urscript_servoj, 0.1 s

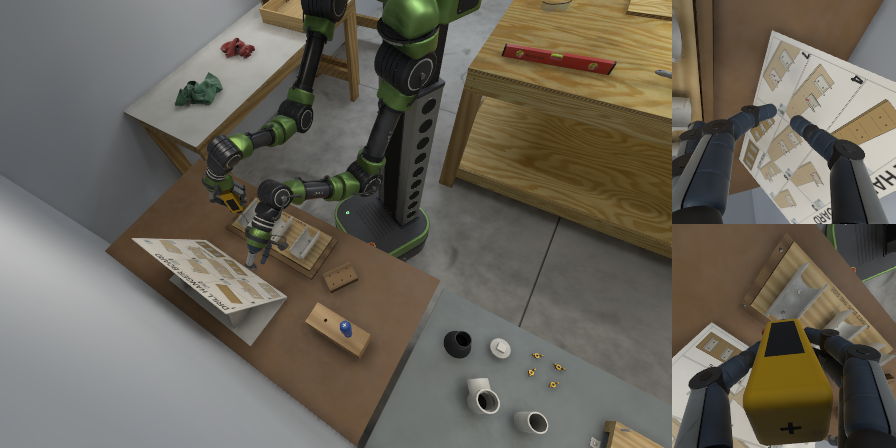R joints -30 41 77 -27 -90 -139, 656 64 1030, -2 2 -100, -95 30 3, 35, tips 0 -25 144, 12 27 146, -12 27 146. L joints 5 18 109 -24 -68 -144, 669 324 1031, 42 7 -91, 69 63 36, 52, tips 0 16 146, 12 -16 147, -12 -90 139. Torso joints 642. Base. Camera 565 839 1907, -16 -49 -86, -87 49 -11
servoj([-0.5312, 0.7153, 1.3511, -0.4716, -1.5708, -2.4230]) # right
rq_move(184) # right
set_thumb([0.000, -0.025, 0.144]) # right
set_index([0.012, 0.027, 0.146]) # right
set_middle([-0.012, 0.027, 0.146]) # right
servoj([0.0950, 0.3055, 1.8938, -0.4264, -1.1825, -2.5140]) # left
rq_move(151) # left
set_thumb([0.000, 0.016, 0.146]) # left
set_index([0.012, -0.016, 0.147]) # left
set_middle([-0.012, -0.090, 0.139]) # left
set_torso([0.642])
set_base([0.000, 0.000, 0.0000])

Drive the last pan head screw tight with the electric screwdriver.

servoj([-0.5311, 0.7081, 1.3394, -0.4719, -1.5595, -2.4172]) # right
rq_move(214) # right
set_thumb([0.000, 0.007, 0.129]) # right
set_index([0.012, -0.002, 0.135]) # right
set_middle([-0.012, -0.001, 0.136]) # right
servoj([0.0947, 0.3076, 1.8916, -0.4270, -1.1831, -2.5146]) # left
set_thumb([0.000, 0.015, 0.146]) # left
set_base([0.000, 0.000, -0.0004])
